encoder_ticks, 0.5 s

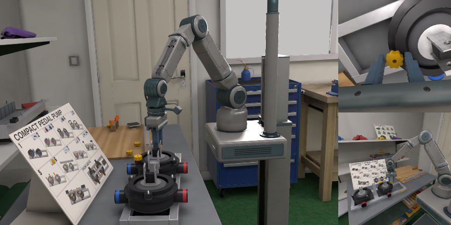R joints -26 29 20 107 -13 47 -106, 421 327 976, 0 0 -100, 35 94 0, 33. Torso joints 545. Base. Camera 434 1627 1399, -5 -97 -22, -100 6 -4
1748,2375,2278,3261,1898,2579,842,33,545,0,0,2048

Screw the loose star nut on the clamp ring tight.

1775,2381,2312,3261,1872,2583,717,0,545,0,0,2048
